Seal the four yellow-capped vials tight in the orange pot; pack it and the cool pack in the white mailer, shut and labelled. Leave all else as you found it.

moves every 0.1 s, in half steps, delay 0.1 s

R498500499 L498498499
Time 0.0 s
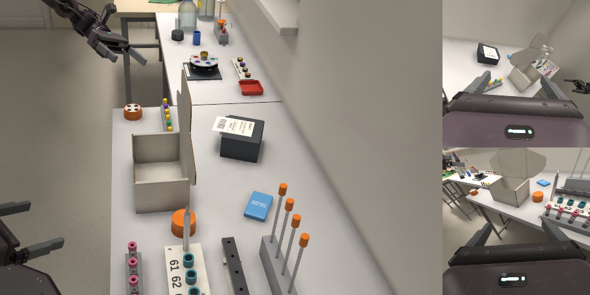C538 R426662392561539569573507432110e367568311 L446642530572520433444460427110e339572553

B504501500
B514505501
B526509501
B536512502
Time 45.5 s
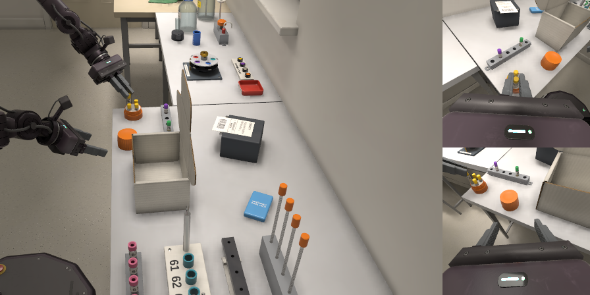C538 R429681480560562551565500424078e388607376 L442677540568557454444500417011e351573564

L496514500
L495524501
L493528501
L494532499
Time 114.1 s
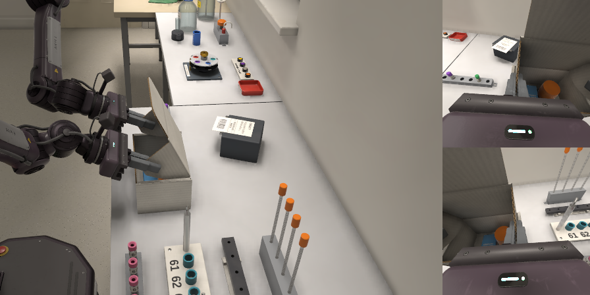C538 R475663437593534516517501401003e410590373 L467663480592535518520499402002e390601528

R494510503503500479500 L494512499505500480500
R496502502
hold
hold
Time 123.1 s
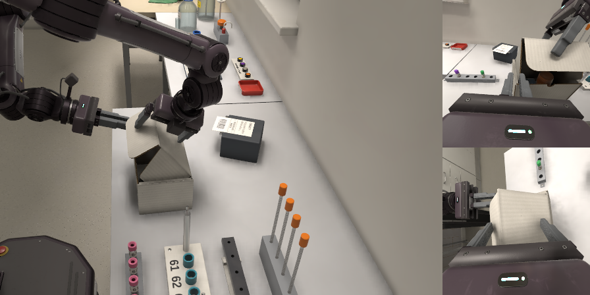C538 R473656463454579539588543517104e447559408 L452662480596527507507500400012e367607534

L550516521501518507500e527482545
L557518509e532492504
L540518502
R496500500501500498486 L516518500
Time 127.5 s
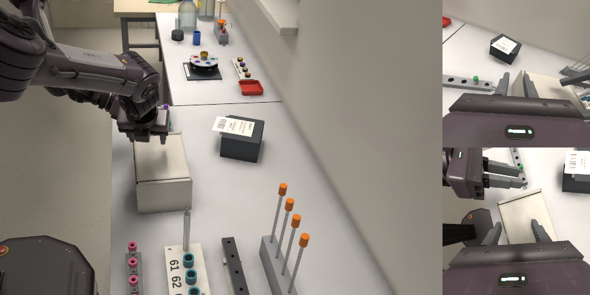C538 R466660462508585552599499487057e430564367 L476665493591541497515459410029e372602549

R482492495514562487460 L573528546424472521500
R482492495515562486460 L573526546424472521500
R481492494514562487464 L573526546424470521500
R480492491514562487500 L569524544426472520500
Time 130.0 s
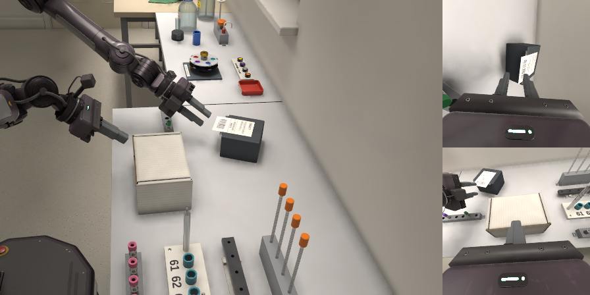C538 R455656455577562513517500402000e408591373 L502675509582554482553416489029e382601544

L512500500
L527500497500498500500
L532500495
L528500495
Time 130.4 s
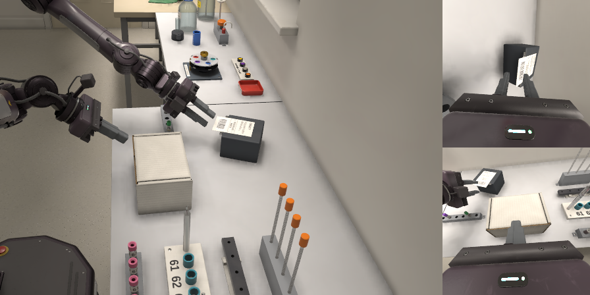C538 R455656455577562513517500402000e408591373 L506675509582554483553416489029e385601542

L526498494
L525496493
L513496498
hold
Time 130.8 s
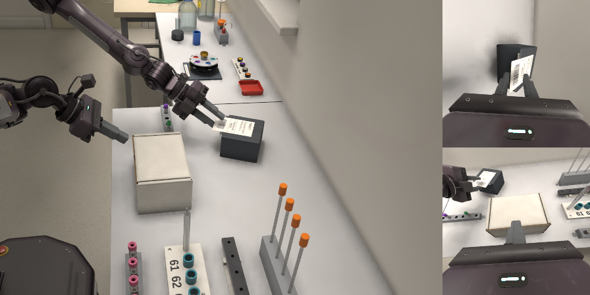C538 R455656455577562513517500402000e408591373 L513675507582554483553416489029e392598537

L497498501
L497498501500500500497
hold
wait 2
L497498501500500500497
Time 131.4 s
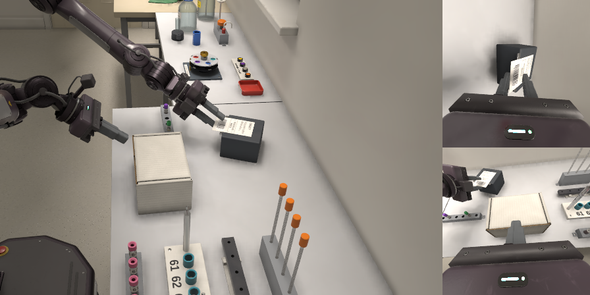C538 R455656455577562513517500402000e408591373 L513675507582555483553416489026e392598537

hold
L497498501500500500497
hold
L497498501500500500497
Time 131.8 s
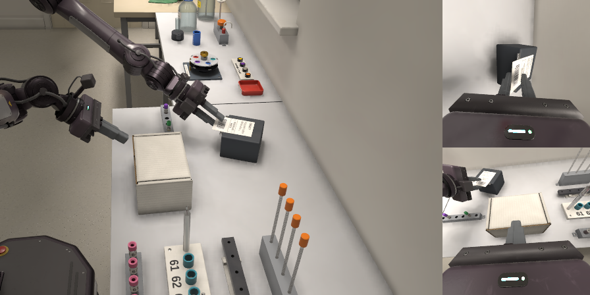C538 R455656455577562513517500402000e408591373 L513675507582555483554416489020e392598537

hold
L498498499500500500497
hold
L497498501500500500497
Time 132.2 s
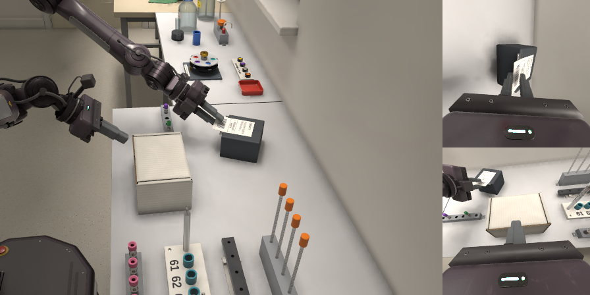C538 R455656455577562513517500402000e408591373 L513675507582555483554416489014e392598537

L497498501
L497498501500500500497
hold
L497496501501500498497
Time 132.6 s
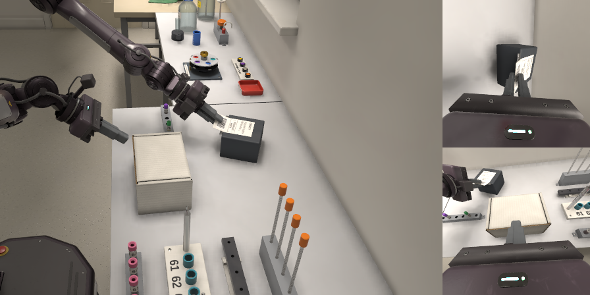C538 R455656455577562513517500402000e408591373 L513675507582555483554416489007e392598537

hold
hold
hold
hold
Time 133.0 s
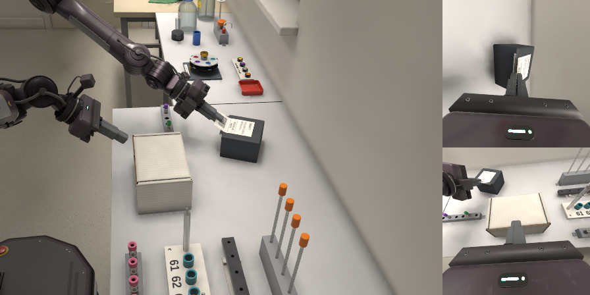C538 R455656455577562513517500402000e408591373 L513674507583553483552415489001e392598537

hold
L493492501
L493474501
L492460502
L490458501
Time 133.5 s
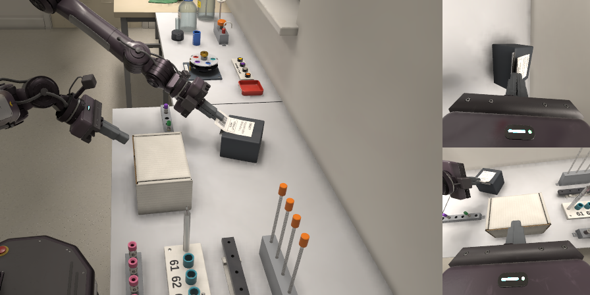C538 R455656455577562513517500402000e408591373 L514670507582554483553416489000e390599540

L496456500
L500456500
L500452500
L500450500
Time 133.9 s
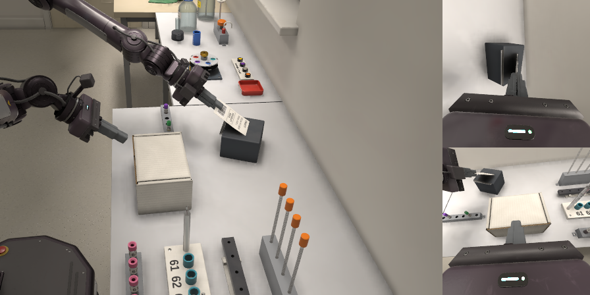C538 R454656455578562514517500402000e408591373 L512662507582554483553416489000e388598544

L498448499
L497450501
L496468500
hold
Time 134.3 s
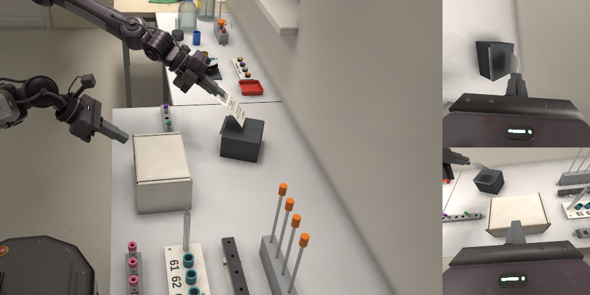C538 R455656455577562513517500402000e408591373 L513650507582554483553416489000e385598549

hold
hold
hold
hold
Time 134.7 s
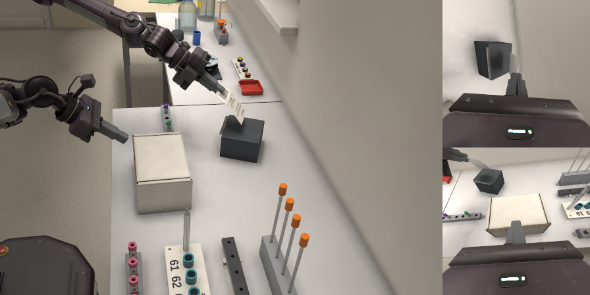C538 R455656455577562513517500402000e408591373 L513650507582554483553416489000e386598549

R509498500500496500500 L478492474500518500500
R518498501500494500500 L457486446500538500500
R512498500 L446484430500548500500
R502498501 L439484421500554500500
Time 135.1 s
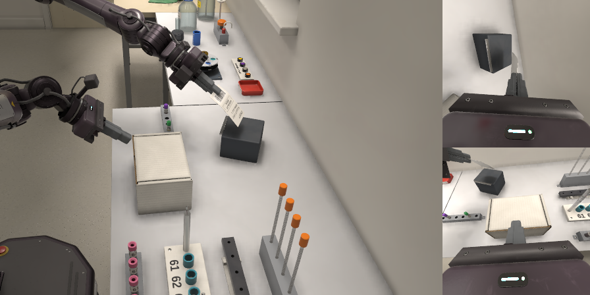C538 R457656455577562515520500402000e409590372 L508649502579554472551416481000e384597552

L435482420500556500500
L433482420499556502500
L433484420499558502500
L432486422500558500500
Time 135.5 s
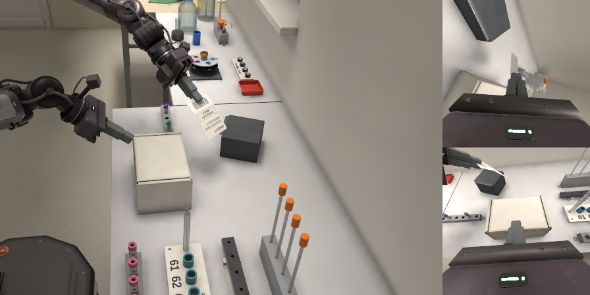C538 R457656455577562515520500402000e409590371 L493645482558555440538416460000e387592557

L431494424500558500500
L433504427500556500500
L442510437500548500500
L453514453500538500500
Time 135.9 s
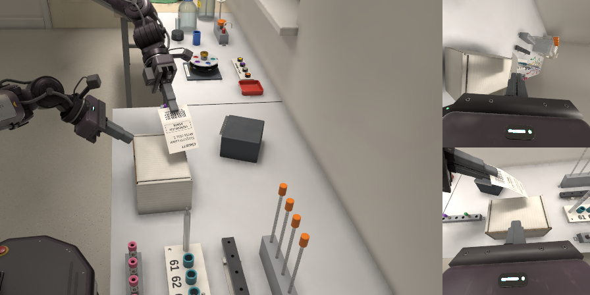C538 R458656455577562515520500402000e409590371 L479645466528555421518416448000e396589554

L473508475499522502500
L489502491
hold
hold
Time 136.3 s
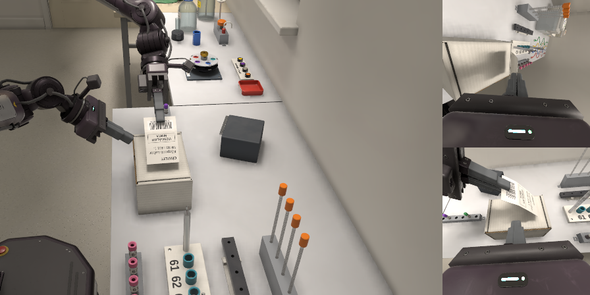C538 R458656455577562515520500402000e409590371 L474647461517555418512416447000e399588552

hold
L499498502
hold
hold
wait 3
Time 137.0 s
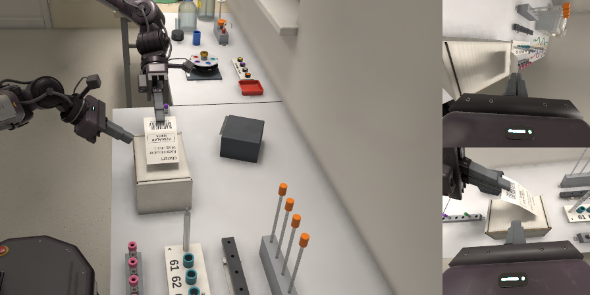C538 R458656455577562515520500402000e409590371 L474647461517555418512416447000e399588552

hold
L497516501501502498500
L496532502
L496534507
R502500501 L493532512
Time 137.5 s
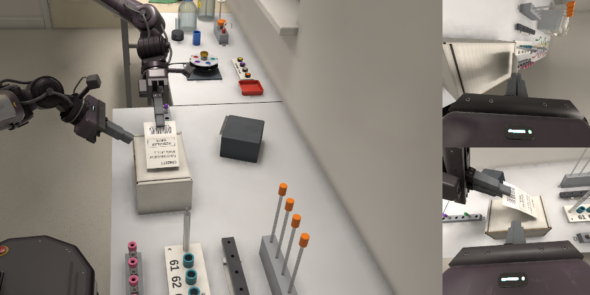C538 R458656455577562515520500402000e409590371 L474651462517555418511416446000e399588551

R520506505 L493532517
R542514510 L494532519
R555518513 L495532518
R555518513 L496532516
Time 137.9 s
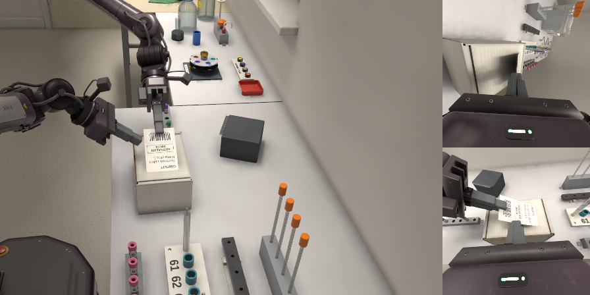C538 R466659457577562515520499402000e411589373 L473660466517555418511416446000e399589550

R549520512 L495534513
R539524508 L495532509
R524526507 L495518504
R511526504501498498500 L496504502
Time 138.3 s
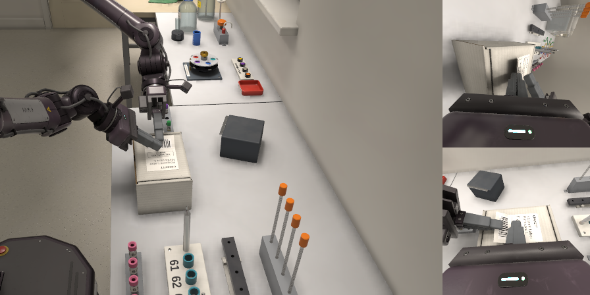C538 R475664459577562515520500402000e412591376 L473666467517555418511416446000e400590547

R503524502
R497518501
R497508501
R497506498499500502500
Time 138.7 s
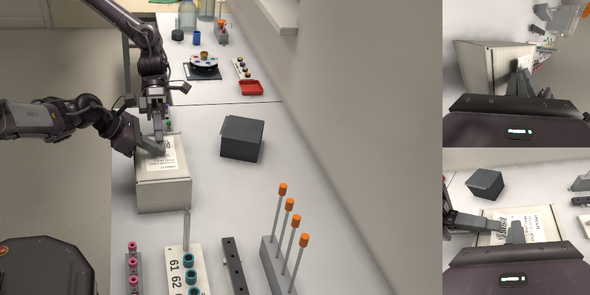C538 R476668459578561516521500402000e412592377 L473667468517555418511416446000e400590547

hold
hold
L497496501498500499509
hold
hold
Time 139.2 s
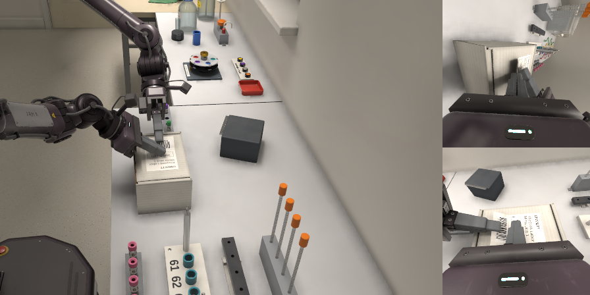C538 R476668459578561516520500402000e412592377 L473667468517555418510416446000e399590547

hold
hold
hold
hold
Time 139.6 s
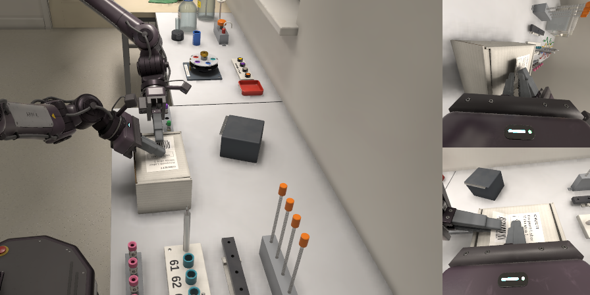C538 R476668459577561516520500402000e412592377 L473666467517555418510416446009e399590547

hold
hold
hold
R497504498 L499498502
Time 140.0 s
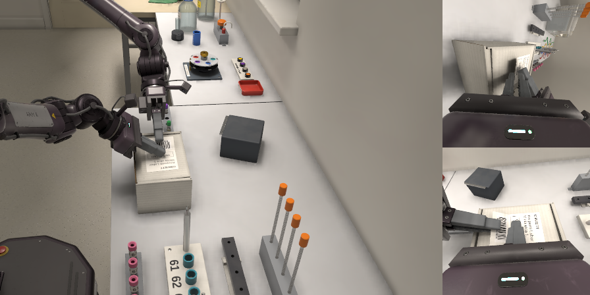C538 R476668459577561516521500402000e412592377 L473666468517554418510416447009e399590547

L495496518
L490494534
L488488541
R496504500499500502540 L488476541
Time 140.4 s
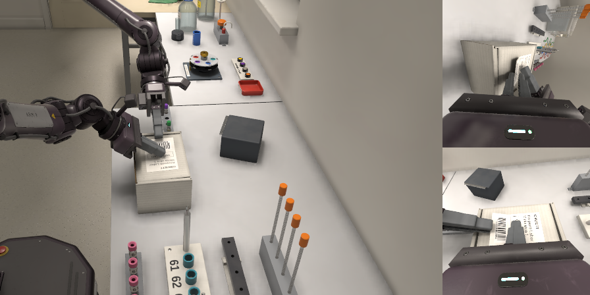C538 R476668459578561516520500402000e412592377 L472665474517555418510416446009e397589552

R497504498499500502540 L489456544
R497502498499500502540 L489438544500500500540
R497502498500500500540 L488428546500500500540
R498502496500500500540 L488428546499500502540
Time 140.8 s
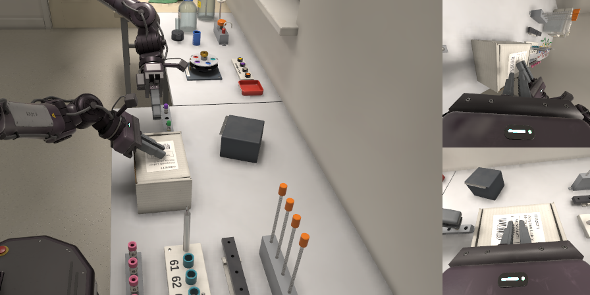C538 R476668459577561517520501402026e412592377 L469653484518555418510416446009e391585564

R497502498499500502540 L489438540499500502540
R497502498499500502540 L491450532500500500540
R498502499498500499537 L496472516
R498504496
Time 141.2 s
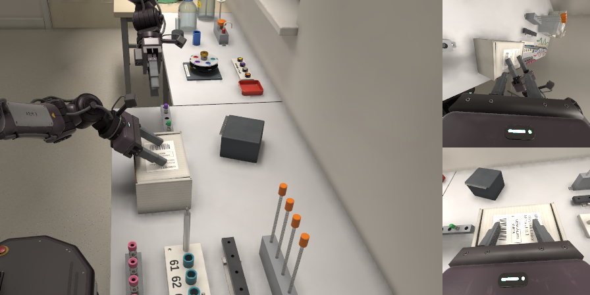C538 R476668459578561516520501402084e412592377 L468643491518555418511416446049e387581571

hold
R498504496499500502500
hold
R497500498
